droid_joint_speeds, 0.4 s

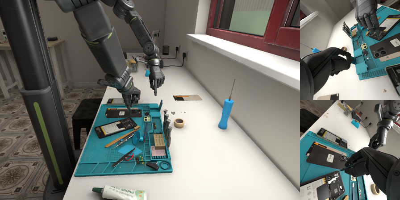R joints 29 63 -98 100 -36 -7 81, 279 -226 828, 0 4 -100, 58 82 3, 3, tips 12 32 105, 20 47 105, 5 47 105, -8 35 52, -18 33 47. L joints 58 -2 -120 53 114 -18 -45, 421 -120 842, -6 0 -100, -13 99 1, 0, tips 28 -65 79, 24 -89 104, 5 -33 54, -8 -32 49, -18 -31 46. Torso joints 924. Base. Camera 189 -866 1180, 25 86 -45, 96 -26 2

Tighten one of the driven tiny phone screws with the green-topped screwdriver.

[-0.47, -0.07, 0.38, 0.18, 0.09, -0.81, 0.42, 1.00, 0.000, 0.000, 0.000, 0.000, 0.000, 0.000, 0.000, 0.000, 0.000, 0.000, 0.000, 0.000, 0.000, 0.000, 0.000, 0.00, 0.00, 0.00, 0.00, 0.00, 0.00, -0.01, 1.00, 0.000, 0.000, 0.000, 0.000, 0.000, 0.000, 0.000, 0.000, 0.000, 0.000, 0.000, 0.000, 0.000, 0.000, 0.000, 0.000, 0.000, 0.000, 0.000]
